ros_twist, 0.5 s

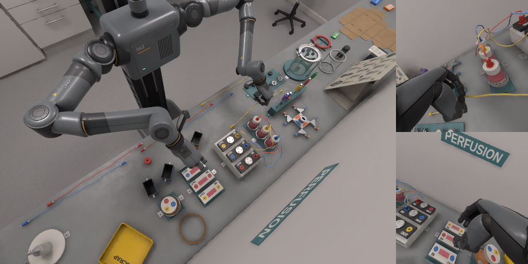R 588 -141 1065, 1 27 -96, 100 -1 1, 32, tips 17 22 123, 26 72 125, 6 71 124, -13 41 66. L 532 379 889, 0 1 -100, -94 -34 0, 0, tips 18 -39 108, 24 -51 110, 6 -45 65, -13 -42 58. Base. Camera 723 -299 1780, -27 29 -92, 63 77 6

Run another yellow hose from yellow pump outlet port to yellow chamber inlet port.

right_twist: {linear: {x: -0.050, y: 0.070, z: -0.020}, angular: {x: 0.04, y: 0.01, z: 0.00}}
right_gripper: {position: 0.032}
right_thumb: {thumb_x: 0.000, thumb_y: 0.000, thumb_z: 0.000}
right_index: {index_x: 0.000, index_y: 0.000, index_z: 0.000}
right_middle: {middle_x: 0.000, middle_y: 0.000, middle_z: 0.000}
right_ring: {ring_x: 0.000, ring_y: 0.000, ring_z: 0.000}
left_twist: {linear: {x: 0.008, y: 0.057, z: 0.217}, angular: {x: 0.00, y: 0.00, z: 0.00}}
left_gripper: {position: 0.000}
left_thumb: {thumb_x: 0.000, thumb_y: 0.000, thumb_z: 0.000}
left_index: {index_x: 0.000, index_y: 0.000, index_z: 0.000}
left_middle: {middle_x: 0.000, middle_y: 0.000, middle_z: 0.000}
left_ring: {ring_x: 0.000, ring_y: 0.000, ring_z: 0.000}
cmd_vel: {linear: {x: 0.000, y: 0.000}, angular: {z: 0.000}}
